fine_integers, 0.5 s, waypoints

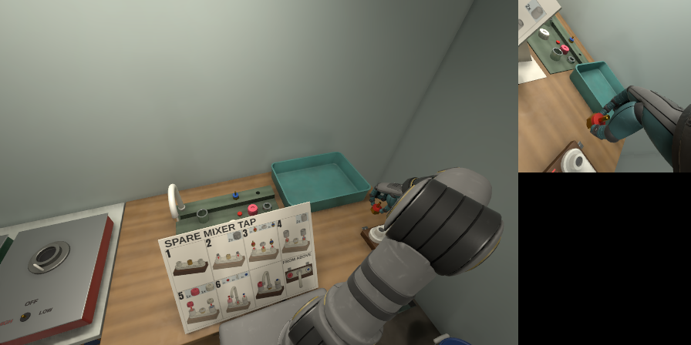R 309 -341 228, 0 0 -100, 98 19 0, 11, tips 13 22 104, 13 54 105, 5 38 52. Base. Camera 18 133 759, 70 -22 -68, -30 -95 0
30912,-34124,22779,19989,24227,88,1073,1319,2247,10411,1340,5396,10495,543,3765,5248,0,0,0

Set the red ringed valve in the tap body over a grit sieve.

29625,-35576,22142,19821,24387,105,0,1425,3667,10017,1499,4033,10031,543,3768,5239,3,-3,0
